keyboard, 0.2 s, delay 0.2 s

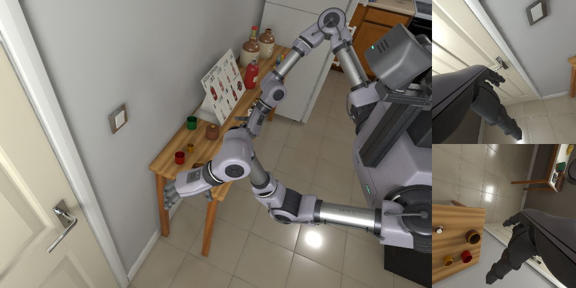R 168 802 853, -71 66 25, 13 48 -87, 72, tips 15 -12 123, 26 105 125, 5 44 74, -11 40 66, -27 37 60. L -14 689 450, 0 100 0, 100 0 -7, 96, tips 15 12 123, 26 -105 124, 5 -106 125, -16 -106 122, -40 -102 103. Base. Camera 1892, 7 72 69, 100 -9 0

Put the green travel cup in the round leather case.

R> d5 f11 w27 i14 q17 j1 x1
